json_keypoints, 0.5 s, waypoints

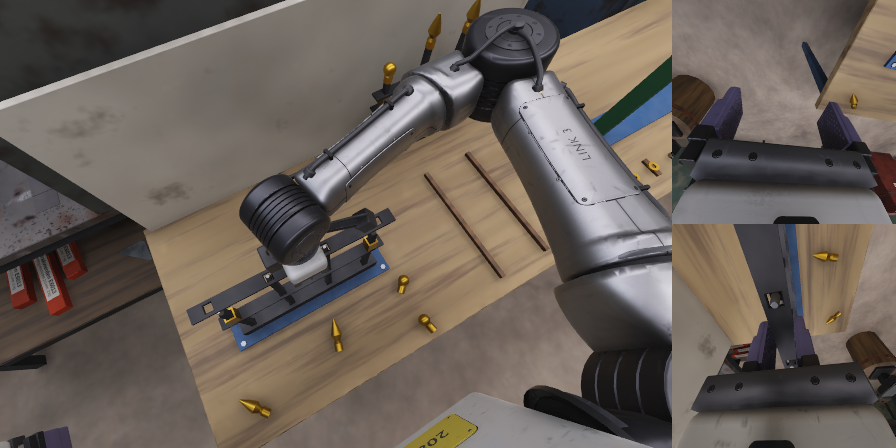R 350 -45 329, 2 0 -100, -100 3 -2, 25. L 304 461 238, 0 0 -100, 0 -100 0, 94. Base. Head -30 69. Camera 209 -28 814, 32 -18 -93, -50 -87 0
{"right": {"points": [347.8, -45.1, 448.9, 372.2, -45.6, 329.3, 327.7, -44.4, 328.5]}, "left": {"points": [303.8, 461.1, 357.8, 303.7, 404.0, 237.8, 303.7, 518.0, 237.7]}, "base": [0.0, 0.0, 0.000], "head": [-0.523, 1.196]}

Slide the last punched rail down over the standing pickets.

{"right": {"points": [341.8, -44.6, 410.2, 359.2, -45.3, 291.0, 339.3, -44.7, 289.8]}, "left": {"points": [303.9, 461.1, 357.8, 303.9, 404.1, 237.8, 303.8, 518.1, 237.8]}}
